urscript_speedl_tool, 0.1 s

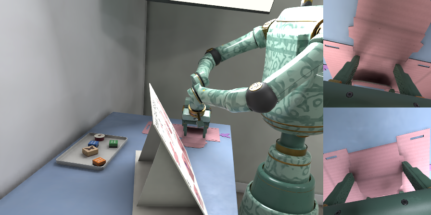R 179 437 1212, 0 100 0, 99 0 -16, 98. L 168 451 1130, 6 92 38, -99 0 16, 70. Base. Camera 467, 1 29 96, 100 -5 0

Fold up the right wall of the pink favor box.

speedl(in_tool([0.055, -0.005, -0.072, 0.00, 0.00, 0.00]), a=5) # right
rq_move(35) # right
speedl(in_tool([0.000, 0.000, 0.000, 0.00, 0.00, 0.00]), a=5) # left
rq_move(93) # left
set_base([0.000, 0.000, 0.00])
